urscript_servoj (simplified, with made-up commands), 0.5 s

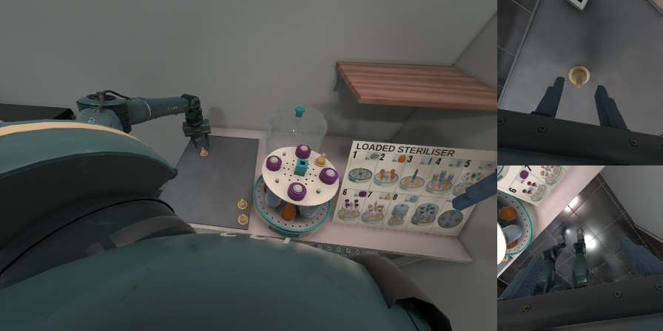R joints 106 52 -87 112 -75 101 -118, 404 -213 357, 0 0 -100, 0 -100 0, 110. L joints 61 68 -81 58 -89 69 38, 441 581 69, 0 0 -100, 76 -65 1, 46. Torso joints 492. Base. Head 36 49. Camera 92 46 597, 53 39 -75, 59 -80 0
right: servoj([1.8448, 0.9142, -1.5109, 1.9575, -1.3065, 1.7607, -2.0676])
right: rq_move(0)
left: servoj([1.0679, 1.1868, -1.4210, 1.0119, -1.5524, 1.2010, 0.6716])
left: rq_move(149)
set_torso([0.492])
set_base([0.000, 0.000, 0.0000])
set_head([0.6356, 0.8495])

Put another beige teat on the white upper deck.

left: servoj([0.9933, 1.1085, -1.4280, 0.9004, -1.5348, 1.1190, 0.6310])
